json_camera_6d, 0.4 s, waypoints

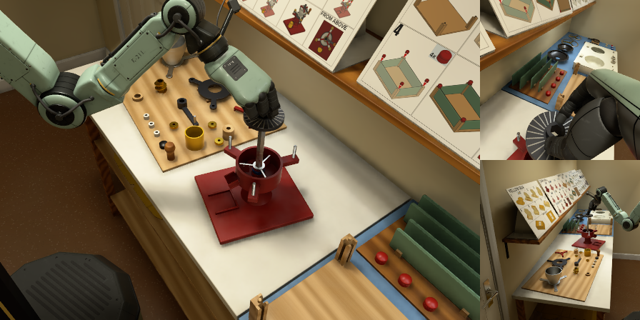R 50 -112 921, 27 47 84, 63 57 -52, 12, tips 21 35 149, 21 78 150, 8 54 75, -13 52 68. Base. Camera 885, 3 -70 -71
{"arm": {"position": [0.050, -0.112, 0.921], "rotation": [0.723, -0.676, 0.143, 0.635, 0.568, -0.525], "gripper": 0.012, "thumb": [0.021, 0.035, 0.149], "index": [0.021, 0.078, 0.150], "middle": [0.008, 0.054, 0.075], "ring": [-0.013, 0.052, 0.068]}, "base": [0.000, 0.000, 0.000]}

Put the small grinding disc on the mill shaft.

{"arm": {"position": [0.046, -0.050, 0.985], "rotation": [0.720, -0.678, 0.146, 0.635, 0.560, -0.532], "gripper": 0.000, "thumb": [0.023, 0.050, 0.145], "index": [0.023, 0.063, 0.146], "middle": [0.008, 0.054, 0.076], "ring": [-0.013, 0.052, 0.068]}, "base": [0.000, 0.000, 0.000]}
